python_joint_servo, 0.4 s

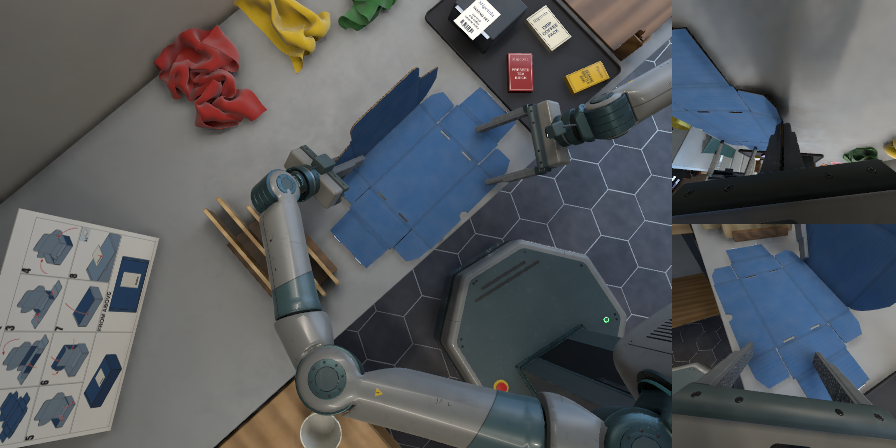R joints 75 33 -98 119 52 -46 30, 541 33 779, 25 59 -77, 92 -40 0, 110. L joints 75 51 -90 70 133 -65 108, 681 292 797, 3 -73 -69, 96 21 -18, 2. Torso joints 625. Base. Camera 492 464 1858, 9 -6 -99, -52 -85 0
right.servo_j([1.302, 0.583, -1.711, 2.075, 0.907, -0.801, 0.519])
right.gripper.move(0.110)
left.servo_j([1.302, 0.896, -1.566, 1.214, 2.328, -1.127, 1.885])
left.gripper.move(0.002)
torso.move(0.625)
base.move(0.000, 0.000, 0.000)

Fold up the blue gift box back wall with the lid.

right.servo_j([1.281, 0.564, -1.727, 2.049, 0.889, -0.813, 0.525])
left.servo_j([1.353, 1.016, -1.569, 1.457, 2.278, -1.041, 1.973])
left.gripper.move(0.000)
